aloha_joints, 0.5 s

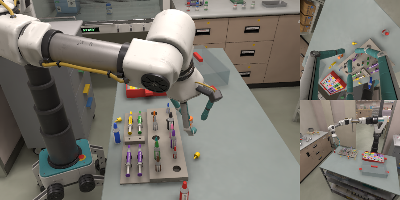R joints 82 95 -88 59 -63 77 -35, 424 -721 194, 34 22 -91, -94 12 -32, 35, tips 0 -24 199, 21 12 200, -21 12 200. Torso joints 461. Base. Camera 151 -1183 629, 26 78 -57, 94 -34 -4
[1.430, 1.658, -1.543, 1.026, -1.105, 1.337, -0.618, 0.20, 0.000, -0.024, 0.199, 0.021, 0.012, 0.200, -0.021, 0.012, 0.200, 0.461, 0.000, 0.000, 0.000]

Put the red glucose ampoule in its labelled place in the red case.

[1.441, 1.566, -1.461, 0.886, -1.463, 1.510, -0.385, 0.20, 0.000, -0.024, 0.199, 0.021, 0.012, 0.200, -0.021, 0.012, 0.200, 0.461, 0.000, 0.000, 0.000]
